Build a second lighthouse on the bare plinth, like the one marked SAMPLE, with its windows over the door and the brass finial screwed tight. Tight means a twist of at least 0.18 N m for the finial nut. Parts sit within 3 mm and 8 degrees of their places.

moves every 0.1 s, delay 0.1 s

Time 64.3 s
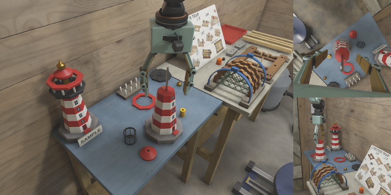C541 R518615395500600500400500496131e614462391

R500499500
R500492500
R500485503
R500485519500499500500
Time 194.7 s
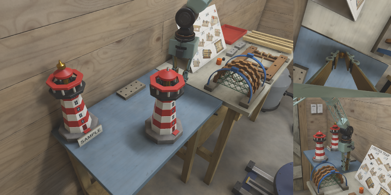C541 R544661473500600500589500455027e612484443

R498453495500496500500
R496448486500490499500
R493450477499484499500
R490453470500480498500
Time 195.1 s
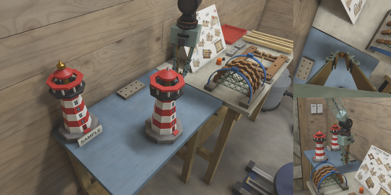C541 R543644470499600501592501461027e618472438

R490453468500478499500
R489455467499477499500
R489455467499477499500
R489455467499477499500
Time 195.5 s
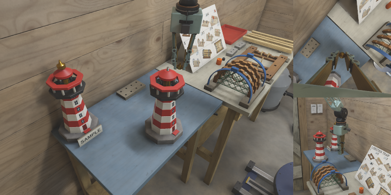C541 R539625458499600501599501490027e623461428

R489455466499476499500
R489456465499476499500
R487459463499477499500
R487462460499477499500
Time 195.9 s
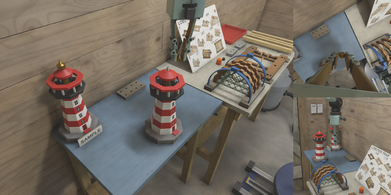C541 R535606444499600501597501524027e627452418

R486464458499476499500
R485468456499476499500
R484472454499476500500
R484476451499476500500
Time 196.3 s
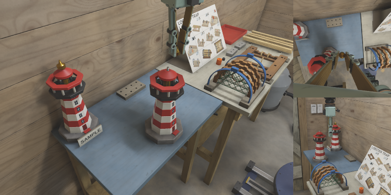C541 R529591427500600501584500555027e629447407

R484480450499477500500
R484484452499479500500
R486489457499481500500
R488494464499484500500
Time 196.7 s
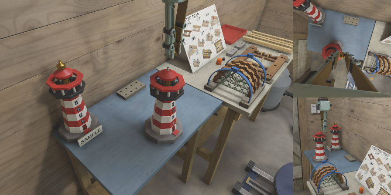C541 R522582407500600501561499579027e628447396

R490500472499487501500
R495506484499492500500
R499508494
R500506499
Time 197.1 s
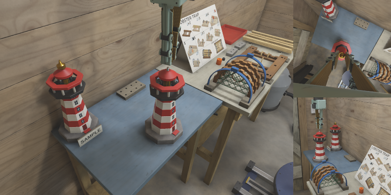C541 R518582395500600501545499589027e626449390

hold
hold
hold
R500501500
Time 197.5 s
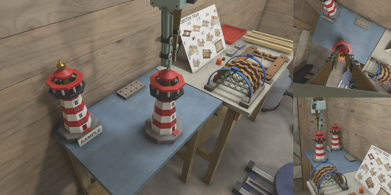C541 R518583395500600500545500589027e625450390

R500503500
R500506500
R500506500
R500506500
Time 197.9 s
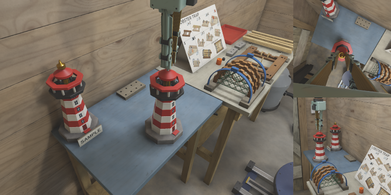C541 R518585395500600500545499589027e625450390

R500505500
R500506500
R500505500
R500504500
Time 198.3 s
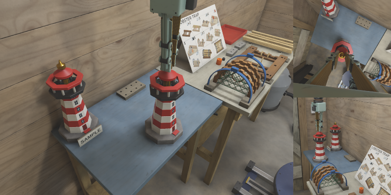C541 R518587395500600500545499589027e624451390

R500500500
hold
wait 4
R500500501500517501500
R500500501500534501500
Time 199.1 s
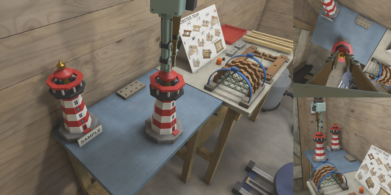C541 R518587395500600500545499589027e624451390

R500500501500543500500
R500500500500542500500
R500500500500542500500
R500500500500542501500
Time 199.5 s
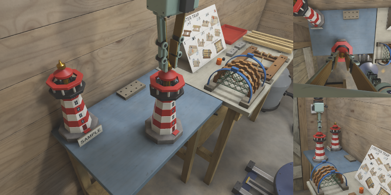C541 R518587395500600501585500553027e624451390

R500500501500543500500
R500500501500543501500
R499500500500543501500
R500500500500542501500
